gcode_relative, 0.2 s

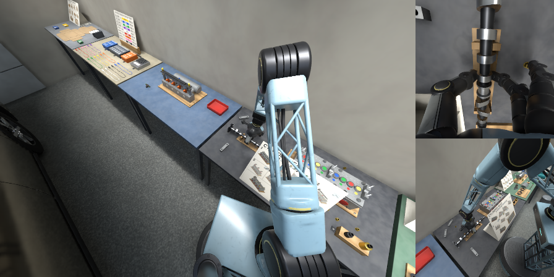R 687 154 46, 0 0 -100, 93 -36 0, 21, tips 0 -25 175, 30 99 175, 0 19 178, -30 94 176. Base. Camera 9 229 939, 54 20 -82, 35 -94 0

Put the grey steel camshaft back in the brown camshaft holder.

G91 G1 X-0.1 Y-0.1 Z-5.7 A0.0 B0.0 C0.0 S4.6
M100 (thumb) 0.0 -21.8 10.3
M100 (middle) 0.0 30.6 20.0
